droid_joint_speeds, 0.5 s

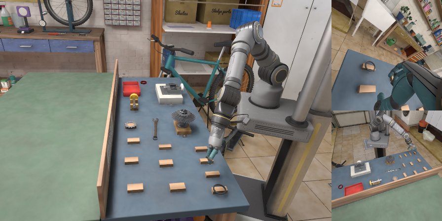R joints -34 43 39 96 -51 18 25, 261 498 876, 1 -1 -100, 23 97 -1, 29, tips 13 11 91, 13 68 92, 5 37 63. Torso joints 533. Base. Camera 278 1112 1377, 22 -85 -48, -96 -28 6

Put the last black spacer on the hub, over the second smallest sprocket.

[-0.32, 0.35, -0.12, -0.42, -0.06, 0.04, 0.03, 0.64, 0.000, 0.000, 0.000, 0.000, 0.000, 0.000, 0.000, 0.000, 0.000, 0.000, 0.000, 0.000, 0.000]
